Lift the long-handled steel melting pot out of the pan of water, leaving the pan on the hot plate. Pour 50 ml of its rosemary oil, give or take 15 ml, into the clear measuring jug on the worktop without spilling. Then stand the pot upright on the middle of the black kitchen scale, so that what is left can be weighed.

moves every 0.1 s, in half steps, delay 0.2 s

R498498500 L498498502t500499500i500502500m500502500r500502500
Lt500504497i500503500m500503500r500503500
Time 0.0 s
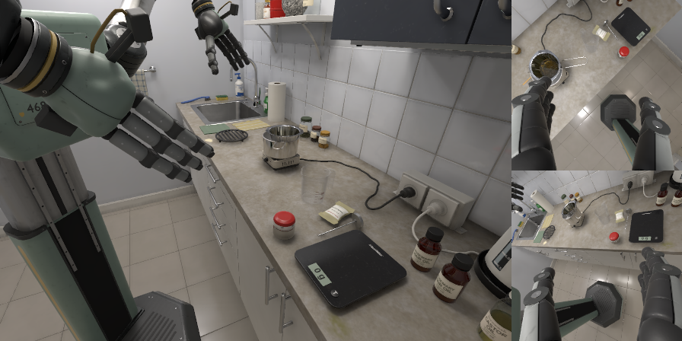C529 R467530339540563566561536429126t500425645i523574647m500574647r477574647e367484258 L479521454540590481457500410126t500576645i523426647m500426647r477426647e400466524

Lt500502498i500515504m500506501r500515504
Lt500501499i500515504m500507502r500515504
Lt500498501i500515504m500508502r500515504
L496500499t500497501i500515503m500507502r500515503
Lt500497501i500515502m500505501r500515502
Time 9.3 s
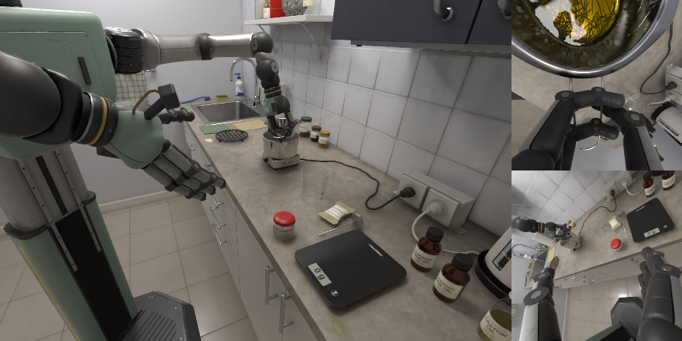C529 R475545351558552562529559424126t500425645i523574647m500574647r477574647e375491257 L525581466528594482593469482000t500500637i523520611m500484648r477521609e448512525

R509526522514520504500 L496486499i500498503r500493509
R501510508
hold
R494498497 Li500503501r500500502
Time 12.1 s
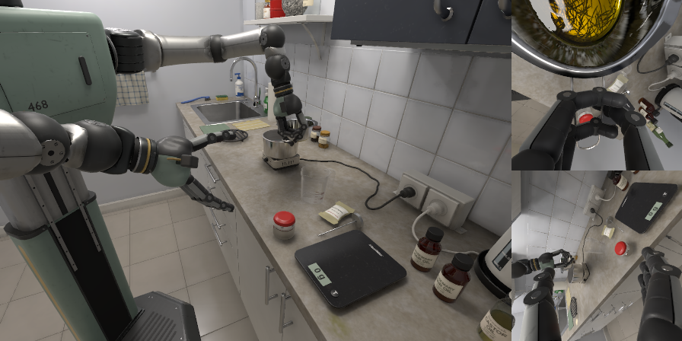C529 R484563367578544545487581443126t500425645i523574647m500574647r477574647e400504264 L533578445528594479589467470000t500500637i523522612m500484648r477521610e462513514

R515540535519530507500e562550546 L523500419501514496500e547492443
R515538537519530509500e555556549 L522498421501514494500e543490448
R517538535519530509500e551558552 L522496424501512492500e536498449
R515538535521530507500 L519500432499510492500e527506456
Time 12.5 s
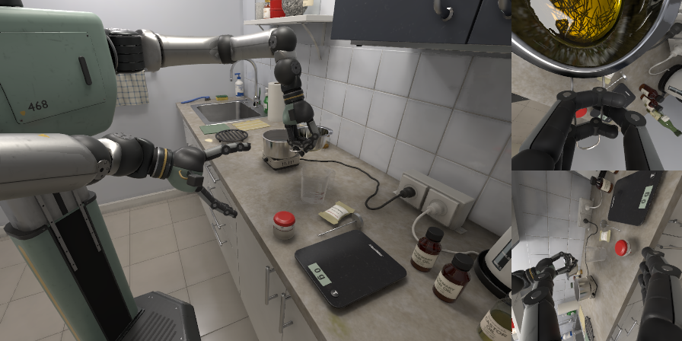C529 R488573374584543533471587461126t500425645i523574647m500574647r477574647e415514273 L538578427527593475585465460000t500500637i523522612m500484648r477521610e472513503

R515538535521530507500 L518500438496510489500e522508465
R517538535519530507500 L515500442494508485500
R517538535519530507500 L514502448495506483500
R517538535519530507500 L513502453493506483500
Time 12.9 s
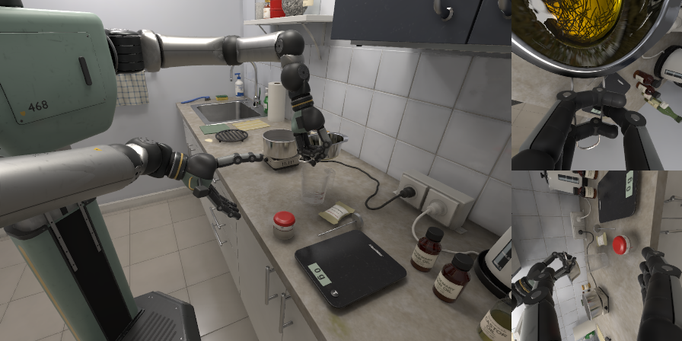C529 R493582382587545520458589483126t500425645i523574647m500574647r477574647e424528284 L544579412531590470579458455000t500500637i523522612m500484648r477521610e478514494

R515538535519530507500 L511502457491504482500
R513532530517526507500 L510502463491504482500
R512528526515522506500 L509502467491504482500
R507520517510516504500 L508502473492502485500
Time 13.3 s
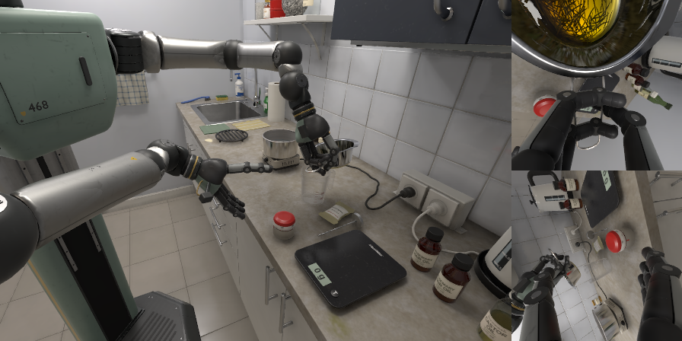C529 R497591390588548507452587506126t500425645i523574647m500574647r477574647e429543298 L547580402541583463571446455000t500500637i523522612m500484648r477521610e479517492

R502512510506510503500 L503500478496502489500
R499504504 L500498484497502491500
L500498488499500494500
R498496498500500498500
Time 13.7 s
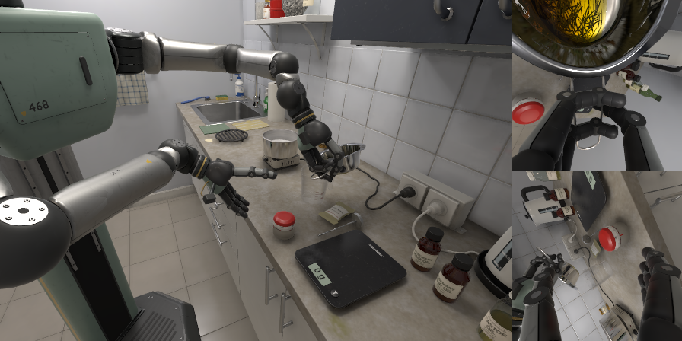C529 R499595393586551500450585517126t500425645i523574647m500574647r477574647e430551306 L550581396547577458565437457000t500500637i523522612m500484648r477521610e479520492

L498498498500500498500
hold
hold
hold
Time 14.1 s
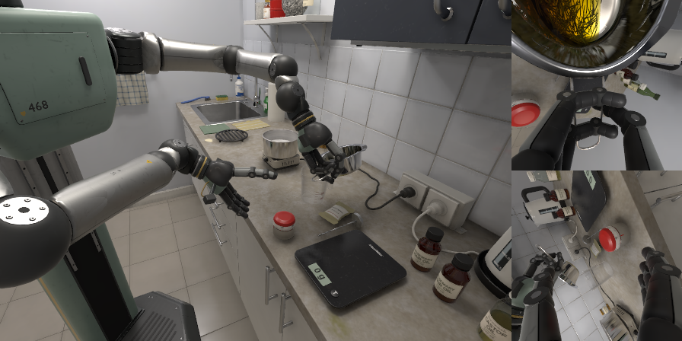C529 R499595393587550500451585518126t500425645i523574647m500574647r477574647e430550306 L550582395549576457563435458000t500500637i523522612m500484648r477521610e479521492

hold
L494494497
hold
hold
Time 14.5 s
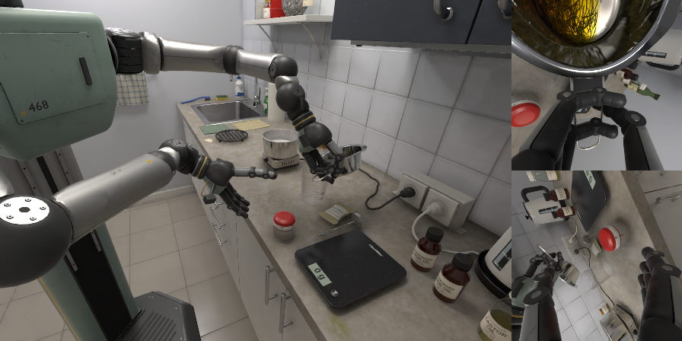C529 R499595393587550500451585517126t500425645i523574647m500574647r477574647e430550306 L550582395549576457563435458000t500500637i523522612m500484648r477521610e479521492

hold
hold
hold
hold
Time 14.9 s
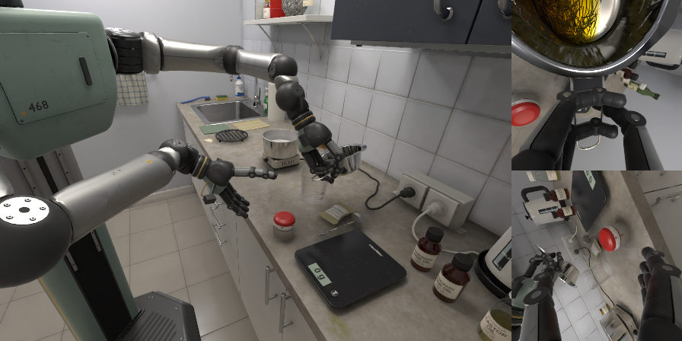C529 R499595393587550500451585517126t500425645i523574647m500574647r477574647e430550306 L550581395549576457563435458000t500500637i523522612m500484648r477521610e479521492

hold
hold
L494496501497500491500
L492496501492500485500
